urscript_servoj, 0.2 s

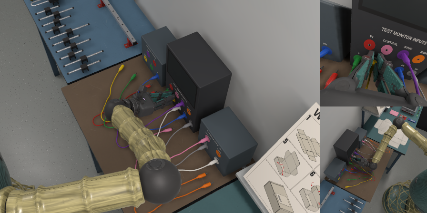R joints 98 23 56 112 10 80 120, 828 13 64, 95 -1 -31, -1 -100 0, 11. Torso joints 615. Camera 367 -743 1333, 27 48 -83, 87 -49 0
servoj([1.7027, 0.3954, 0.9827, 1.9495, 0.1734, 1.3918, 2.0899])
rq_move(230)
set_torso([0.615])

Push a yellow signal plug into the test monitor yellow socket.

servoj([1.7033, 0.3956, 0.9832, 1.9512, 0.1741, 1.3930, 2.0896])
rq_move(205)
